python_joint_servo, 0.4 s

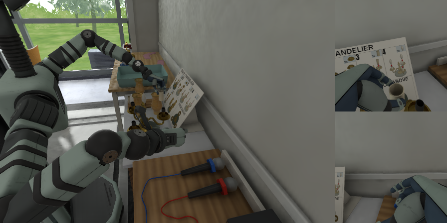R joints 135 106 73 111 57 -9 -29, 458 -420 287, 41 72 -57, 87 -49 0, 47, tips 12 -1 104, 12 79 105, 5 37 62, -9 34 55. L joints 124 14 38 85 -2 -9 4, 606 -41 232, -12 -66 -74, -98 18 -1, 14, tips 13 -21 104, 13 -57 106, 6 -38 52, -8 -36 47. Torso joints 666. Base. Camera 229 -776 648, 42 72 -55, 87 -49 1
right.servo_j([2.360, 1.855, 1.282, 1.944, 0.991, -0.157, -0.502])
right.gripper.move(0.047)
right.move_thumb(0.012, -0.001, 0.104)
right.move_index(0.012, 0.079, 0.105)
right.move_middle(0.005, 0.037, 0.062)
right.move_ring(-0.009, 0.034, 0.055)
left.servo_j([2.162, 0.245, 0.667, 1.487, -0.028, -0.154, 0.072])
left.gripper.move(0.014)
left.move_thumb(0.013, -0.021, 0.104)
left.move_index(0.013, -0.057, 0.106)
left.move_middle(0.006, -0.038, 0.052)
left.move_ring(-0.008, -0.036, 0.047)
torso.move(0.666)
base.move(0.000, 0.000, 0.000)

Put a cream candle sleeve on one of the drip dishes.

right.move_thumb(0.012, -0.002, 0.104)
right.move_index(0.012, 0.080, 0.105)
left.servo_j([2.151, 0.225, 0.678, 1.465, -0.033, -0.173, 0.075])
left.gripper.move(0.000)
left.move_thumb(0.013, -0.029, 0.102)
left.move_index(0.014, -0.048, 0.104)
